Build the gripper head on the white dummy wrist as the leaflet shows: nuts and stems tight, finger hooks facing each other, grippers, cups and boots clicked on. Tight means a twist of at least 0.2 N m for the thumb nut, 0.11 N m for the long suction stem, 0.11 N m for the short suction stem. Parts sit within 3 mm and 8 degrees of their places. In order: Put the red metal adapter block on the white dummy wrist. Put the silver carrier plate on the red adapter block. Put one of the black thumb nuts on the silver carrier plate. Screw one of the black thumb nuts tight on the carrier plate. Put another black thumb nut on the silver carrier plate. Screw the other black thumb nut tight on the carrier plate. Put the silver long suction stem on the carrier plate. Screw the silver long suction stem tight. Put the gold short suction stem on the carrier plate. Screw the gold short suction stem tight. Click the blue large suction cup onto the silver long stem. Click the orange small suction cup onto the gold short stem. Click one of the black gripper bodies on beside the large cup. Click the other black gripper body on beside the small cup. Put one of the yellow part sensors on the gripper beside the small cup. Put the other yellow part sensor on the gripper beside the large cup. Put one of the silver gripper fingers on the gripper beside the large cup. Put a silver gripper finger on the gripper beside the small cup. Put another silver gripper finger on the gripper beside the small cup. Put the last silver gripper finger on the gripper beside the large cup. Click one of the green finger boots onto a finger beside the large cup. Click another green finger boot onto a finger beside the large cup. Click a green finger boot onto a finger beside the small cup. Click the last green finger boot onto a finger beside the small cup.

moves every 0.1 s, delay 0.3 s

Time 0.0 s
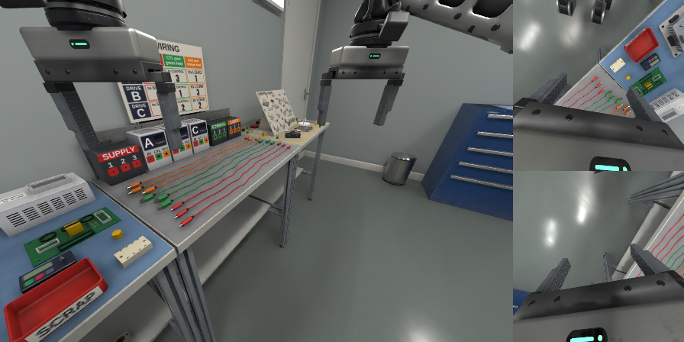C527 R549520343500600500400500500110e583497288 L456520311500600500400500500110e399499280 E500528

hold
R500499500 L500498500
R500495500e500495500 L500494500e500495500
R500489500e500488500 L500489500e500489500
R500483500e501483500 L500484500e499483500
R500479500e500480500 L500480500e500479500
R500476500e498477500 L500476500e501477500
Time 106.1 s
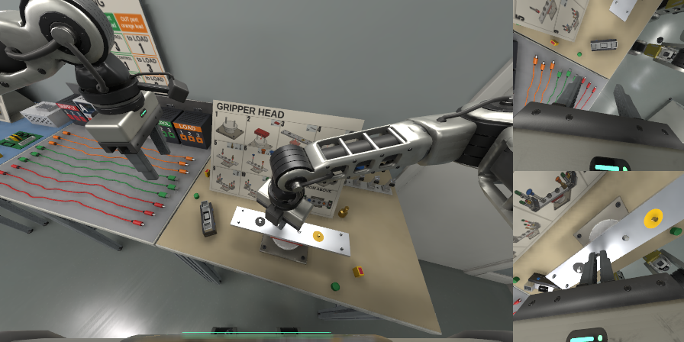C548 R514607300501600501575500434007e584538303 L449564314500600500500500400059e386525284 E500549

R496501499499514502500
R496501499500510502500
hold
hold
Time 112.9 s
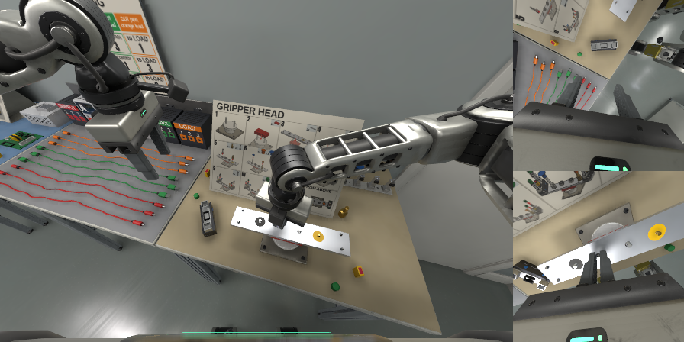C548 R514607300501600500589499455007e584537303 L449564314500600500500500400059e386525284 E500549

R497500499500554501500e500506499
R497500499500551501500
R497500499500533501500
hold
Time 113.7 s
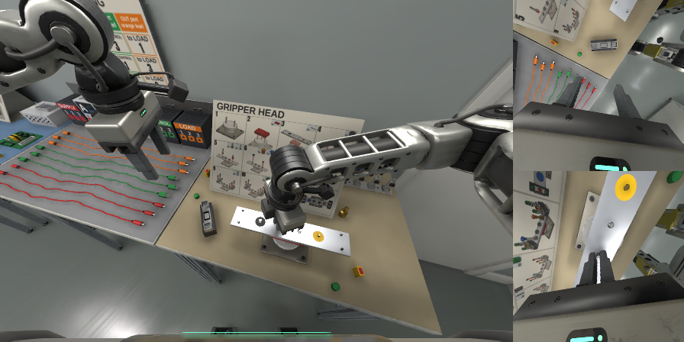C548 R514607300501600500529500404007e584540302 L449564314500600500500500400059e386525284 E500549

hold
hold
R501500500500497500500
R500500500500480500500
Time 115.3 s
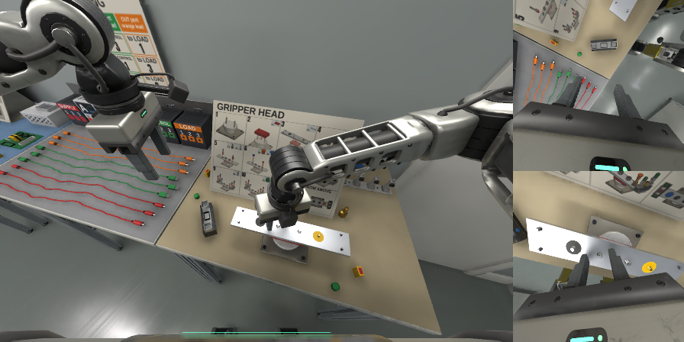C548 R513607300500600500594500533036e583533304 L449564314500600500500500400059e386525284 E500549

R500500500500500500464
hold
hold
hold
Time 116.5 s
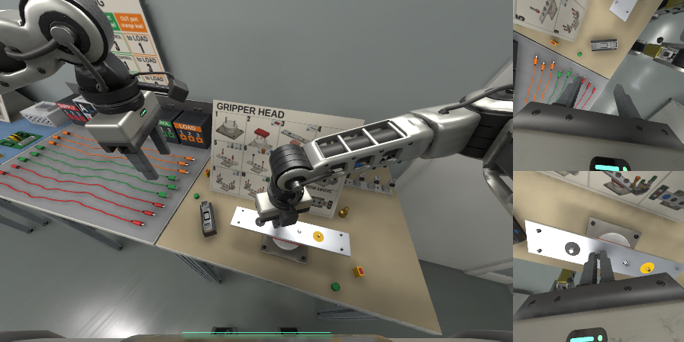C548 R513607300500600500599500516007e583534303 L449564314500600500500500400059e386525283 E500549

hold
hold
hold
R497500498499501501535
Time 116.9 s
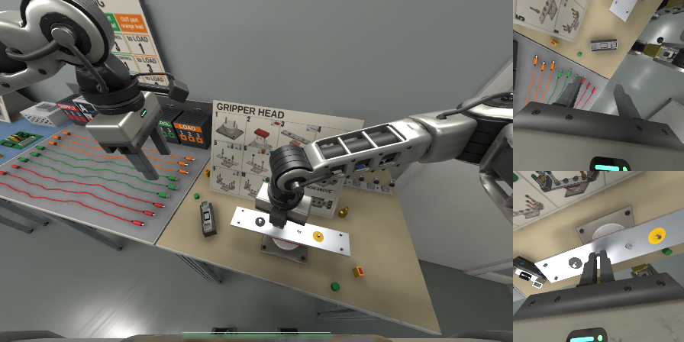C548 R514607300501600500591499459007e583536303 L449564314500600500500500400059e385525284 E500549

hold
hold
hold
R500493500501500500500
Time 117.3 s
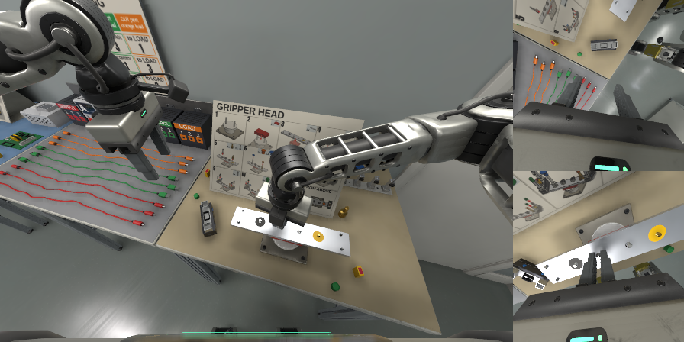C548 R513607300500600500590500457025e583536303 L449564314500600500500500400059e386525284 E500549

R500481501502500499500
R501473502506500497500
R501471503512500495500
R501472504515500494500
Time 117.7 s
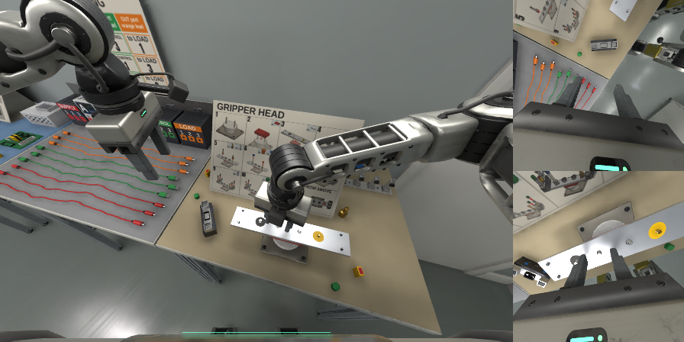C548 R513605300500600501590500457042e583536303 L449564314500600500500500400059e386525284 E500549

R501475504515500493500
R502479503513500493500
R502484503510500495500
R501490502507500497500
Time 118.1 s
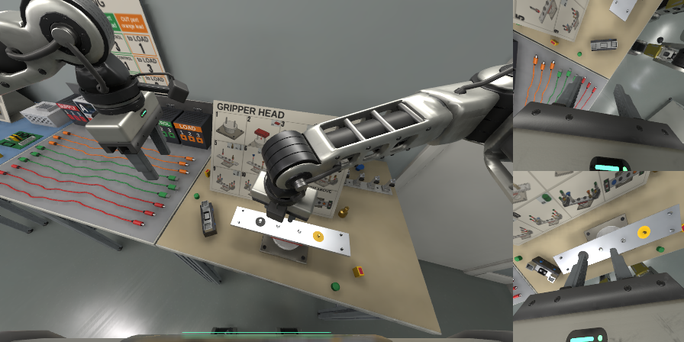C548 R514593301508598518590501457042e580528305 L449564314500600500500500400059e386525284 E500549

hold
hold
hold
hold
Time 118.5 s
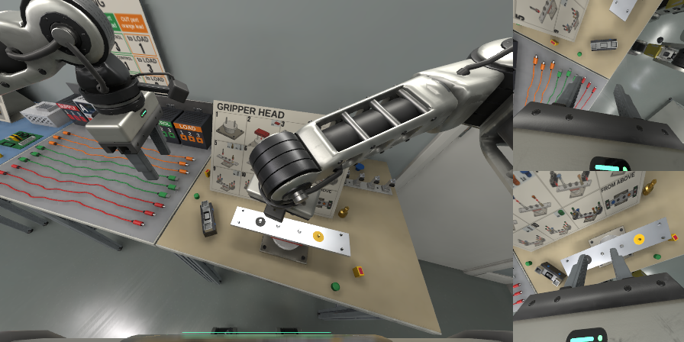C548 R514587302514594531590501457042e574522307 L449564314500600500500500400059e386525284 E500549

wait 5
B500500503
B500500510
B500500522
R499499500 B500500534
L499500499 B500500545
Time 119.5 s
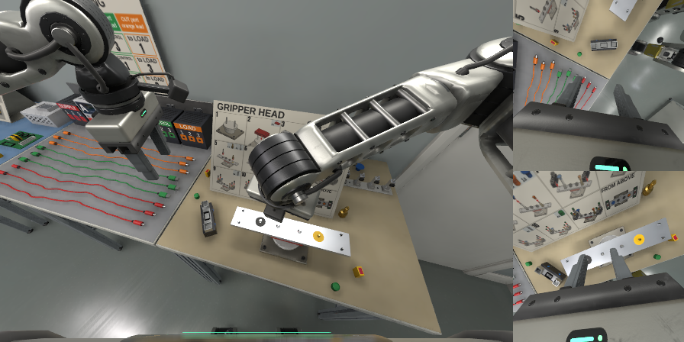C548 R514587302514594531590500457042e574522307 L449564314500600500500500400059e386525284 E500549

B500500554
L499499500 B500500562
B500500569
L499500500 B500500574
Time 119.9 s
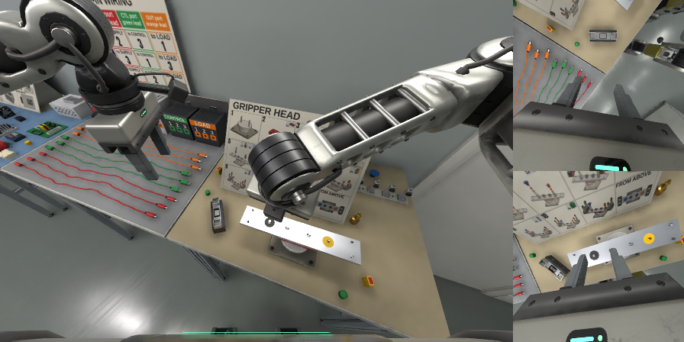C548 R514587302514594531590500457042e574522307 L449564314500600500500500400059e386525283 E500549

B500500577
B500500577
B500500576
B500500574
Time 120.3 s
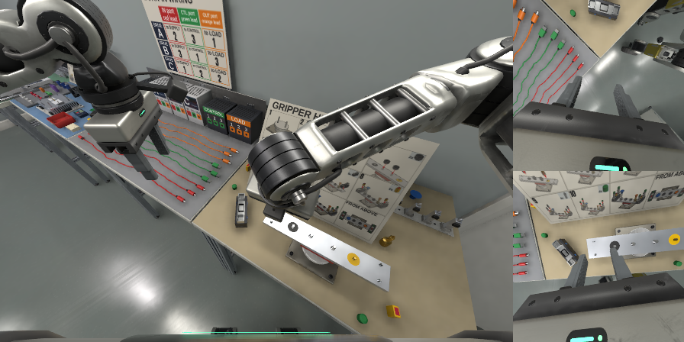C548 R514587302514594531590500457042e574522307 L449564314500600500500500400059e385525283 E500549

B500500570
B500500564
R500500500 B500500556
L501500500 B500500546
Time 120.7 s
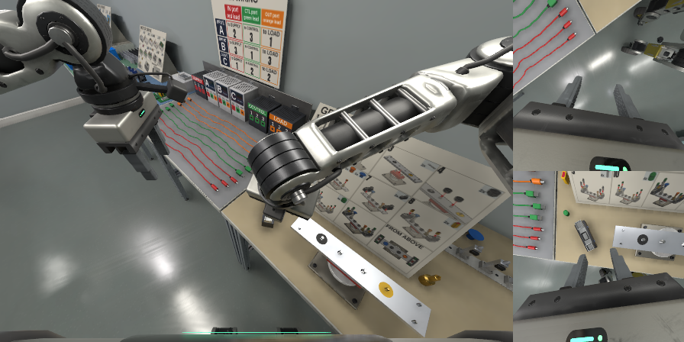C548 R514587302514594531590500457042e574522307 L449564314500600500500500400059e385525283 E500549

B500500536
B500500525
R501500500 B500500513
R501501500 L501500501
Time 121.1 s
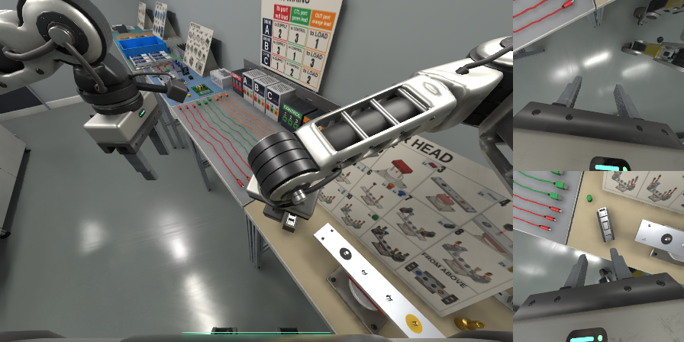C548 R514587302514594531590500457042e574522307 L449564314500600500500500400059e386525283 E500549

hold
hold
hold
hold
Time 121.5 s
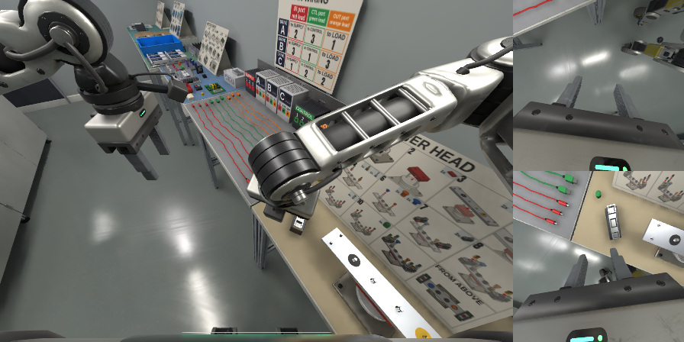C548 R514587302514594531590500457042e574522307 L449564314500600500500500400059e386525284 E500549

L504512493500503496500
L508527485500507491500
L510537479499511486500
L513541477498514483500
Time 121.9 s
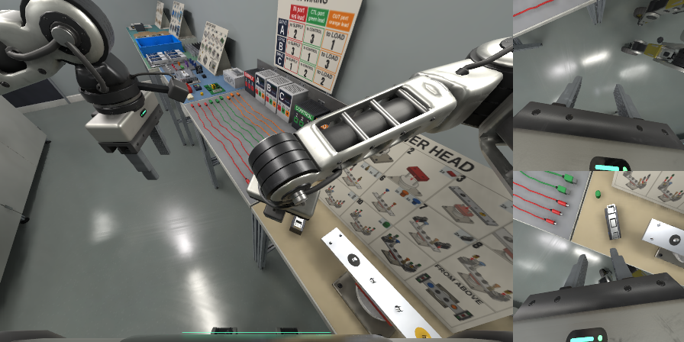C548 R514587302514594531590500457042e574522307 L450565314501600501499501400059e386525284 E500549

L514543475497515480500
L514542474495516479480
L513540474494517479500
L512539475493517479500
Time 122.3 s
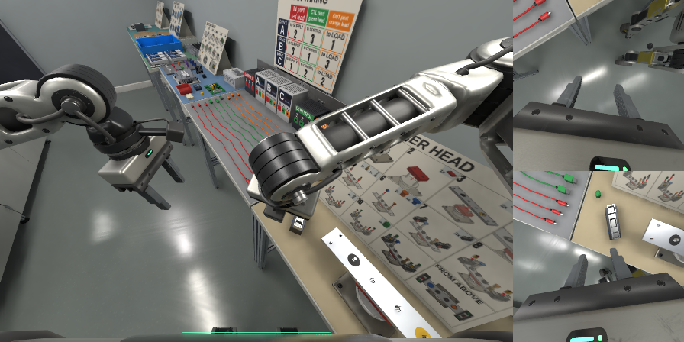C548 R514587302514594531590500457042e574522307 L455581304522597496482500402059e380533275 E500549

L512538475491517479500
L511537474490518480500
L510536474489518481500e508521507
L510537473488517482500
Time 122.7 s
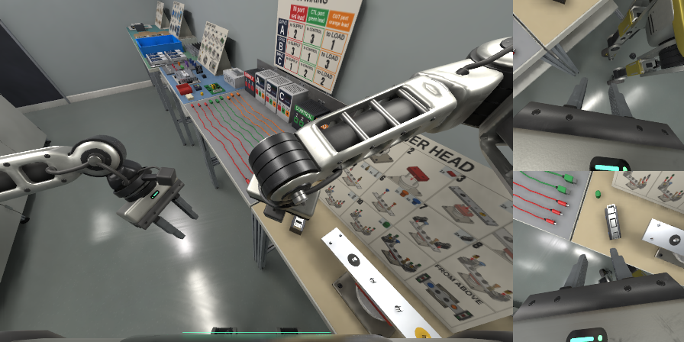C548 R514587302514594531590501457042e574522307 L460599293548585477458500409039e375541265 E500549

L509538473487517483500
L508539472486518484500
L508539472485517486500
L509539472486515488500
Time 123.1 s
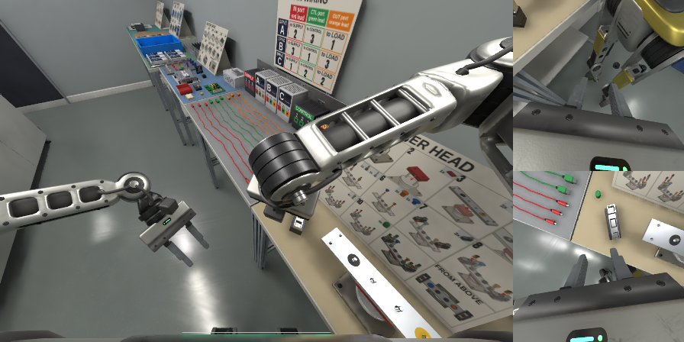C548 R514587302514594531590500457042e574522307 L465615281560563450436500424039e379551267 E500549

L510536471488513490500
L511531471490511492500
L511522475494506496500
L510513481498502499500
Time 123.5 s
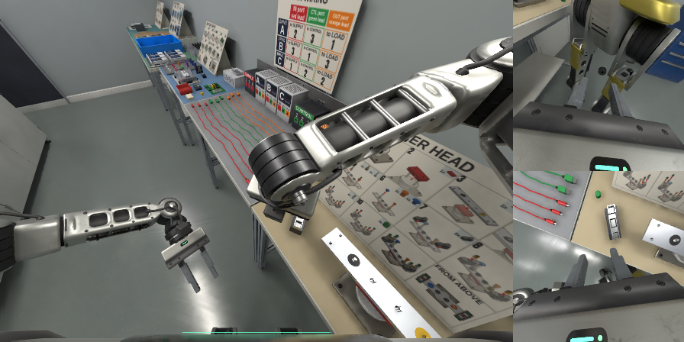C548 R514587302514594531590500457042e574522307 L468632269555536425419500441039e391568273 E500549

L506506490
hold
L500500500
hold
